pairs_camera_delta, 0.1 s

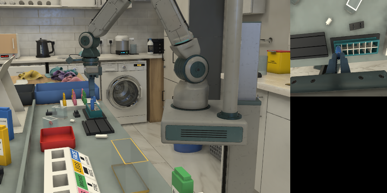R -228 -15 1313, 1 98 21, -30 -20 93, 8. Base. Camera 381, -1 -98 -21

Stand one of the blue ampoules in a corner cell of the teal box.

position x=+2 y=+1 z=+1 grip=-1 | base forward=+0 left=+0 turn_left=+0.0
